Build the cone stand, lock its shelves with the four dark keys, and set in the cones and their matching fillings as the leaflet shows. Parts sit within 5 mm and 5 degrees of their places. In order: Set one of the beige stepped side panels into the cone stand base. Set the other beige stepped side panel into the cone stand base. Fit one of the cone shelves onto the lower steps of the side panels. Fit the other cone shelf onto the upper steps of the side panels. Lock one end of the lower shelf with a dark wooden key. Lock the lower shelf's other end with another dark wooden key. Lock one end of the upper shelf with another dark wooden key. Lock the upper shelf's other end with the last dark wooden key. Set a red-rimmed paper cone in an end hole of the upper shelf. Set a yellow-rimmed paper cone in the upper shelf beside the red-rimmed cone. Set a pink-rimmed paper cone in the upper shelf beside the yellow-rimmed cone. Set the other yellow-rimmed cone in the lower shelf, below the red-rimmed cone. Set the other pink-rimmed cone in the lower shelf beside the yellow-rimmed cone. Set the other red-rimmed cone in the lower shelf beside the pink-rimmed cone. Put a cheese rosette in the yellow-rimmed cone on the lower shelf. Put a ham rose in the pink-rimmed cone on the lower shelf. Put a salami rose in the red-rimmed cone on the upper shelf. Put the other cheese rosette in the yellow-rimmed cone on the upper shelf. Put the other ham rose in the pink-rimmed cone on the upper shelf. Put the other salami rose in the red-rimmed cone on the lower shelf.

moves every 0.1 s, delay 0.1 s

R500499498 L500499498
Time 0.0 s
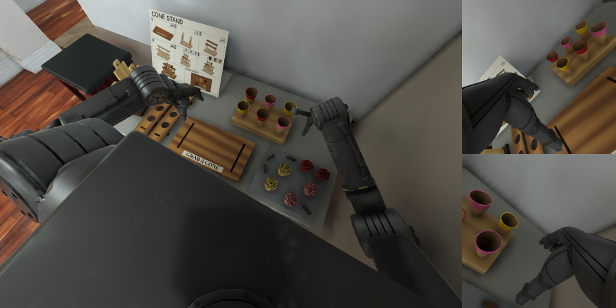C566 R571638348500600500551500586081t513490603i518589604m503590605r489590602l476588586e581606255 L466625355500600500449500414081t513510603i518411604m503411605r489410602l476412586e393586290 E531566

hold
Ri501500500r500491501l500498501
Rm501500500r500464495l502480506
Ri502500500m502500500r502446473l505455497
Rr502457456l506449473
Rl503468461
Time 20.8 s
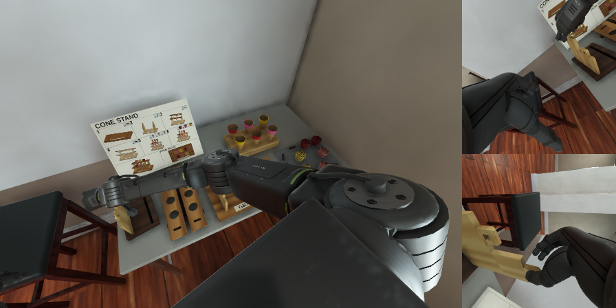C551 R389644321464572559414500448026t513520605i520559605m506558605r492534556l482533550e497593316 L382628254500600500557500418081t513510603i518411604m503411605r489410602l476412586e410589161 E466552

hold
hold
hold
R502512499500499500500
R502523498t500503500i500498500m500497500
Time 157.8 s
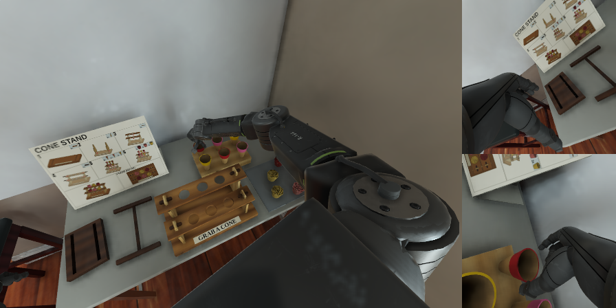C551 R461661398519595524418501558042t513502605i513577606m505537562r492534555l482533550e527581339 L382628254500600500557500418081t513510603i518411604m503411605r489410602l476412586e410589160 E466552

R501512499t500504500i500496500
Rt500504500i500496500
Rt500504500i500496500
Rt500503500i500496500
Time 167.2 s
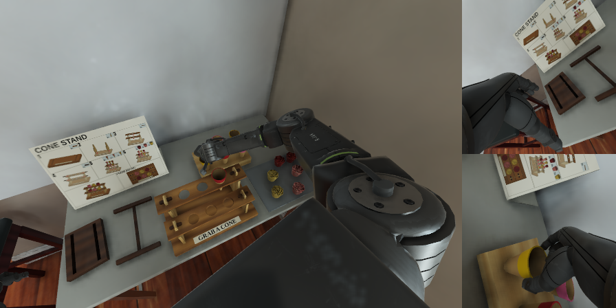C551 R470664378517595525418499557033t512508605i513570606m505537562r492534555l482533550e545582341 L382628254500600500557500418081t513510603i518411604m503411605r489410602l476412586e410589160 E466552

R501485499t500504500i500497500m500500498r500500499l500500498
R501470500i500498500r500500498l501500498
R501459500t500505500i500497500m500500497r500500497
R501465499t500505500i500496500l501500498
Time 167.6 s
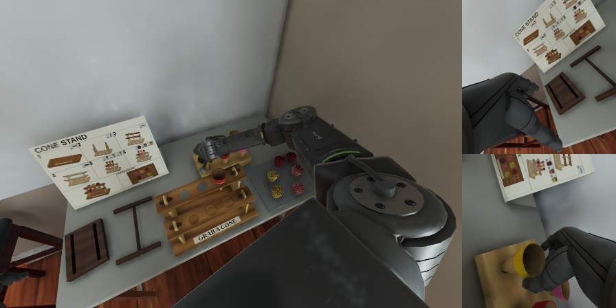C551 R470656378517595526418499557029t512510605i513568606m505537560r492534553l482533548e548578342 L382628254500600500557500418081t513510603i518411604m503411605r489410602l476412586e410589160 E466552

R501480499500500499500m500500498
Ri500495499r499501499
Rt500505499m500500499l500501499
Rr500501499
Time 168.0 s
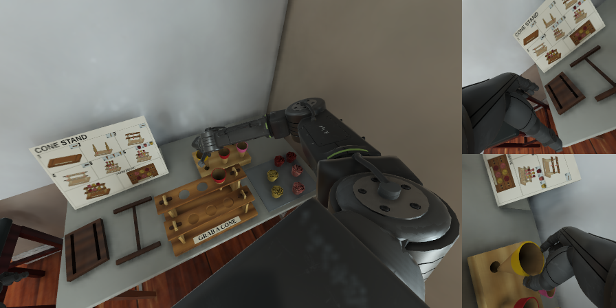C551 R470651378518595526418500557028t512511605i512567605m505537558r492534552l483533547e549576343 L382628254500600500557500418081t513510603i518411604m503411605r489410602l476412586e410589161 E466552

R501497499i501496500
R501485499
R501469498
R502453494500496500500e514475505
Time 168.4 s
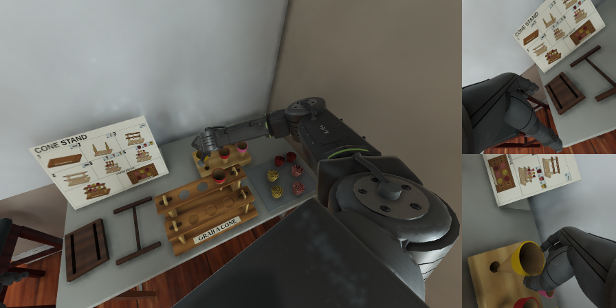C551 R470647378518595526418500557027t512512604i513567605m505537558r492535551l482534546e550574343 L382628254500600500557500418081t513510603i518411604m503411605r489410602l476412586e410589160 E466552

R502444489500491500500e519468505
R503440480500486500500e524467503
R504442471500483500500e524468501
R505449460500482500500
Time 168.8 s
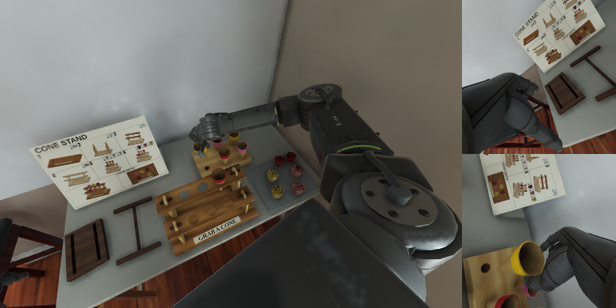C551 R470627372514595528411500545027t512512604i513567605m505537558r492535551l482534546e557563344 L382628254500600500557500418081t513510603i518411604m503411605r489410602l476412586e410589160 E466552

R505458450499482500500
R506470441499481500500
R506480436499481500500
R507489433499481500500
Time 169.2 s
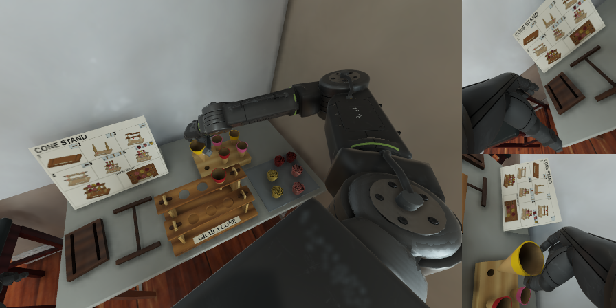C551 R472616357508595530404499528027t512512604i513567605m505537558r492535551l482534546e565558343 L382628254500600500557500418081t513510603i518411604m503411605r489410602l476412586e410589161 E466552

R506497435499482500500
R505515450499486499500e500509499
R503532468e497516500
R502541485499496500500e494519499
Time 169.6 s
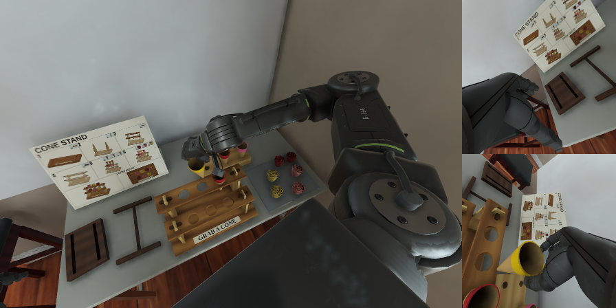C551 R473619336503595531400500508027t512512604i513567605m505537558r492535551l482534546e565560343 L382628254500600500557500418081t513510603i518411604m503411605r489410602l476412586e410589161 E466552

R502540494e495519498
R501527498
hold
hold
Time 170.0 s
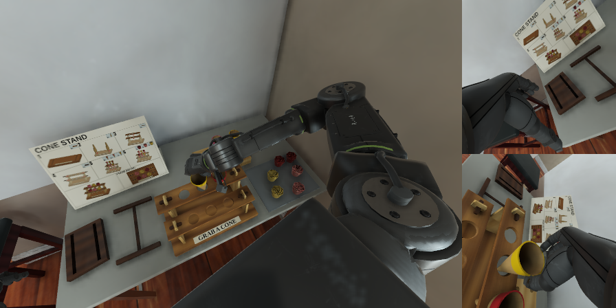C551 R473629335502595531400500507027t512512604i513567605m505537558r492535551l482534546e564566342 L382628254500600500557500418081t513510603i518411604m503411605r489410602l476412586e410589160 E466552

hold
Rt501504500
R501501500
R502505503496500501500
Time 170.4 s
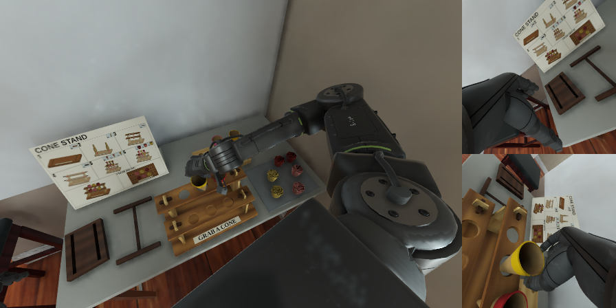C551 R473630335502595531400500507027t513512604i513567605m505537558r492535551l482534546e564566342 L382628254500600500557500418081t513510603i518411604m503411605r489410602l476412586e410589161 E466552

R502509506491500502500
R503513508488500502500
R503514508487500503500
R503515505491500502500
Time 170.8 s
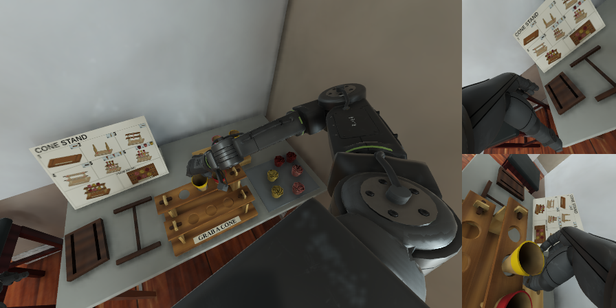C551 R473633336500598521400499507027t513512604i513567605m505537558r492535551l482534546e566565342 L382628254500600500557500418081t513510603i518411604m503411605r489410602l476412586e410589161 E466552

R502514503
R501511500
R501507500t501503500i500496500
Rt500501500i500499500
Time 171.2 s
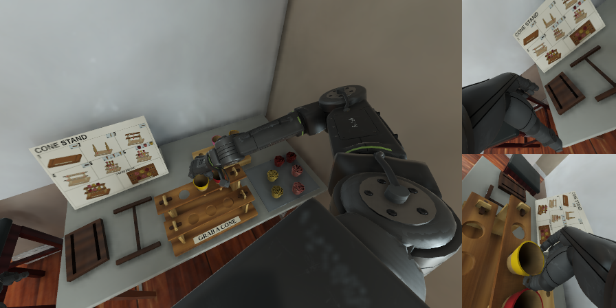C551 R474638338499599515400498507028t513512604i513567605m505537558r492535551l482534546e566567341 L382628254500600500557500418081t513510603i518411604m503411605r489410602l476412586e410589161 E466552

R501501499499500500500t500499500i500501500
Ri500501500
Rt500498500i500502500
Rt500497500i500502500
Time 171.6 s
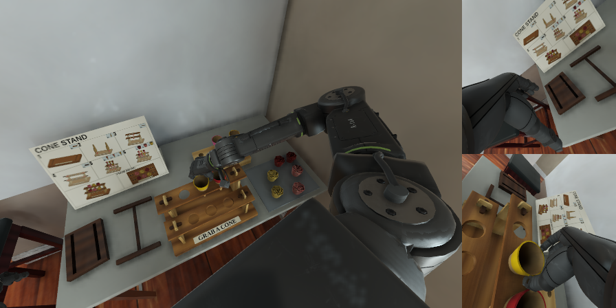C551 R474639337499599514400498507030t513510604i513569605m505537558r492535551l482534546e566567341 L382628254500600500557500418081t513510603i518411604m503411605r489410602l476412586e410589161 E466552

Rt500494500i500505500m500500501r500500501l500500501
Rt500490500i500509500m500500503r500500502
Rl500500501
R501494501m500500503r500500502l500500501
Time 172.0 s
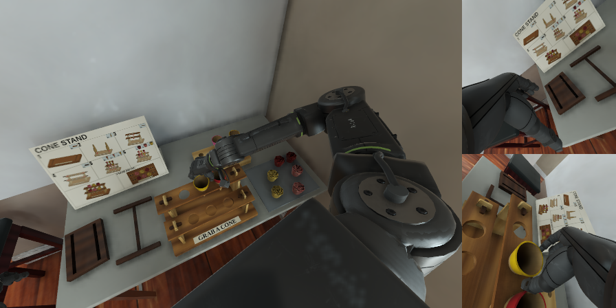C551 R474639337499599514400498507042t513502605i513577606m505536560r492535553l482534547e566567341 L382628254500600500557500418081t513510603i518411604m503411605r489410602l476412586e410589161 E466552

R502482506500502500500l500500501
R503475516501505500500t499499500r500500502l500500501
R505478534502511500500t499499500m500500501l500500501
R506490550504515499500t499500500r500499501
